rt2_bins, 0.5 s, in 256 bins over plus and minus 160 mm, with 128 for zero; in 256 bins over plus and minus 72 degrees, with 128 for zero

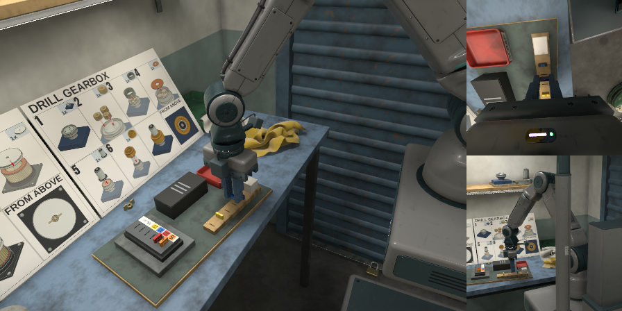R 494 169 55, -1 -1 -100, -98 20 0, 18. Base. Camera 196 680 557, 41 -72 -56, -89 -45 -7

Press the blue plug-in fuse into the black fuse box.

0 146 160 154 128 128 85 219 128 128 128
